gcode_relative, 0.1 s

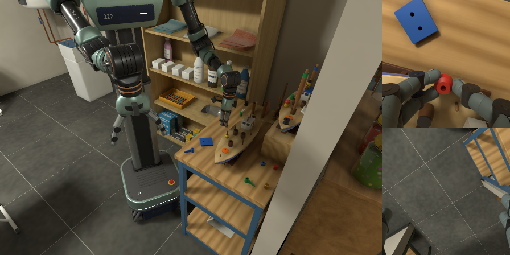R 614 -88 353, 0 0 -100, 0 100 0, 126, tips 0 -75 146, 12 74 147, -12 74 147. L 385 367 111, 3 -3 -100, -68 73 -4, 12, tips 0 14 145, 12 -14 146, -12 -15 146. Base. Camera 1148 -138 785, -73 30 -62, 38 92 0

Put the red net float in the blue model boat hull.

T1 G91 G1 X0.4 Y-0.1 Z-0.2
T2 G91 G1 X14.4 Y-5.8 Z10.9 A0.0 B0.0 C1.4 S0.0
